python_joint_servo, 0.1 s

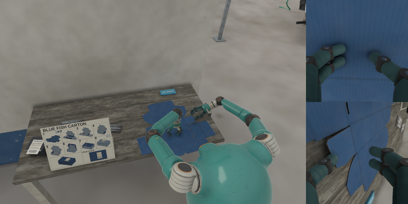R joints 57 49 -43 56 121 -64 -83, 599 -208 61, 19 79 -58, 13 57 81, 51, tips 0 -41 147, 12 27 147, -12 27 147. L joints 82 23 -72 68 74 -82 -32, 515 7 20, 1 0 -100, 7 100 0, 39, tips 0 29 146, 12 -27 146, -12 -28 147. Torso joints 470. Base. Camera -284 518 1236, 67 -28 -69, -37 -93 2
right.servo_j([1.001, 0.851, -0.752, 0.969, 2.110, -1.116, -1.447])
right.gripper.move(0.051)
right.move_thumb(0.000, -0.041, 0.147)
right.move_index(0.012, 0.027, 0.147)
right.move_middle(-0.012, 0.027, 0.147)
left.servo_j([1.429, 0.400, -1.257, 1.194, 1.289, -1.427, -0.562])
left.gripper.move(0.039)
left.move_thumb(0.000, 0.029, 0.146)
left.move_index(0.012, -0.027, 0.146)
left.move_middle(-0.012, -0.028, 0.147)
torso.move(0.470)
base.move(0.000, 0.000, 0.000)

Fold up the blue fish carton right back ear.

right.servo_j([1.016, 0.857, -0.750, 1.021, 2.105, -1.103, -1.391])
right.gripper.move(0.039)
right.move_thumb(0.000, -0.027, 0.145)
right.move_index(0.012, 0.028, 0.147)
right.move_middle(-0.012, 0.028, 0.147)
left.servo_j([1.418, 0.397, -1.263, 1.185, 1.281, -1.409, -0.567])
left.gripper.move(0.040)
left.move_thumb(0.000, 0.028, 0.146)
left.move_index(0.012, -0.031, 0.148)
left.move_middle(-0.012, -0.029, 0.147)
